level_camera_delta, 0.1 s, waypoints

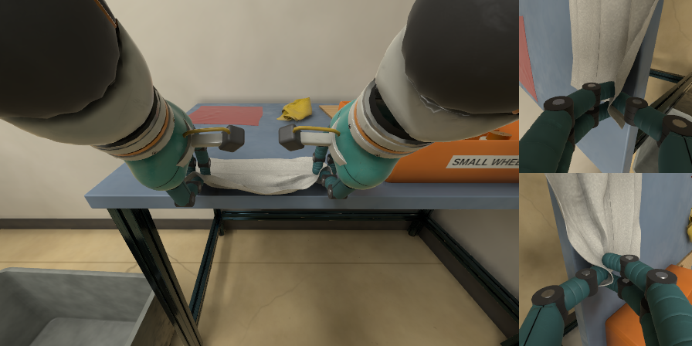R 104 158 256, 2 73 69, 1 -69 73, 0, tips 0 -6 146, 12 5 147, -12 3 148. L -97 159 256, 1 72 69, 0 69 -72, 0, tips 0 15 143, 12 5 145, -12 4 144. Base. Head 0 32. Camera 198, 0 53 85, 100 0 0

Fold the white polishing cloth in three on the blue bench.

R500492509488500501500t500518491i500486494m500485493 L499492509488500501500t500492497i500507497m500507496 B500500500 E501500
